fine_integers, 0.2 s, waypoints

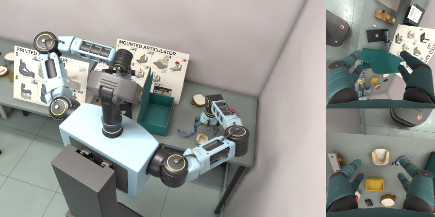R 542 -203 930, 0 0 -100, -34 94 0, 82, tips 19 -49 131, 19 49 131, -19 49 131, -19 -49 131. L 393 190 1170, 29 18 -94, 79 50 35, 82, tips 19 49 131, 19 -49 131, -19 -49 131, -19 50 131. Base. Camera -414 -388 2193, 58 27 -77, 50 -86 8
54235,-20323,93007,5473,-30931,35,8162,1857,-4910,13113,1857,4871,13106,-1857,4871,13106,-1857,-4869,13106,39313,18994,116966,14123,25707,4586,8212,1857,4936,13149,1857,-4896,13142,-1857,-4904,13111,-1857,4976,13082,0,0,0

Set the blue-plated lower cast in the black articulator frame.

54252,-20335,92241,5475,-30934,31,7189,1857,-4410,13113,1857,4371,13106,-1857,4371,13106,-1857,-4369,13106,39332,18986,116933,14265,25691,4533,8237,1857,5001,13126,1857,-4926,13139,-1857,-4935,13109,-1857,5003,13094,0,0,0
